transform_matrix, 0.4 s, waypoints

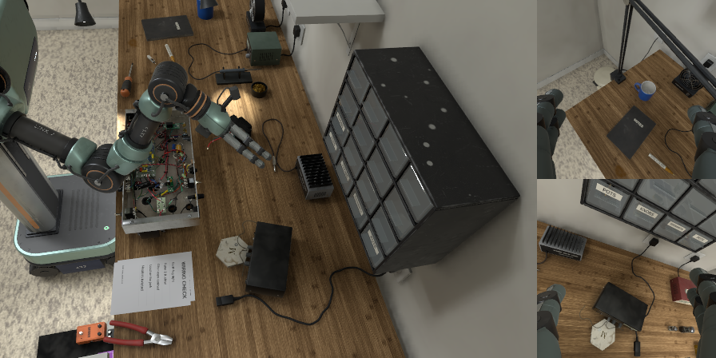R 685 -435 386, 73 -26 -63, 9 -88 47, 126, tips 0 -75 146, 12 74 147, -12 74 147. L 428 604 495, 51 52 -69, 74 -68 3, 126, tips 0 75 145, 12 -74 147, -12 -74 147. Camera 536 -969 1056, 20 54 -82, 97 -21 11
right matrix: 0.676 0.089 0.731 0.685 0.399 -0.879 -0.262 -0.435 0.619 0.469 -0.630 0.386; gripper: 0.126; thumb: 0.000 -0.075 0.146; index: 0.012 0.074 0.147; middle: -0.012 0.074 0.147
left matrix: 0.449 0.735 0.507 0.428 0.519 -0.677 0.521 0.604 0.727 0.029 -0.686 0.495; gripper: 0.126; thumb: 0.000 0.075 0.145; index: 0.012 -0.074 0.147; middle: -0.012 -0.074 0.147

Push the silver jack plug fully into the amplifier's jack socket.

right matrix: 0.549 0.455 0.701 0.715 0.739 -0.656 -0.153 -0.367 0.390 0.602 -0.697 0.350
left matrix: 0.449 0.735 0.508 0.428 0.519 -0.677 0.521 0.604 0.728 0.030 -0.685 0.495
